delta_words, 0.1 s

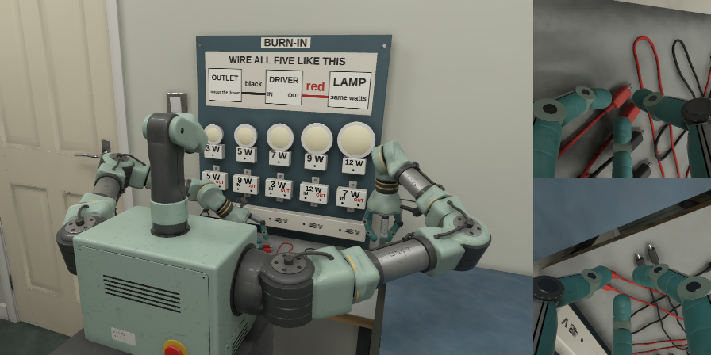R 328 450 959, 5 99 11, -95 8 -29, 24, tips 0 -20 147, 17 10 147, -17 10 147. L -8 553 1148, 72 69 7, 69 -72 7, 24, tips 0 20 146, 17 -10 146, -18 -10 147. Base. Camera 583, 1 28 96, 100 -2 0

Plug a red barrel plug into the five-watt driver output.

R right 0 open 1t500500500i500501500m500501500 L right 7 down 3 away 4 cw 2 open 1t500500500i500500500m500500500
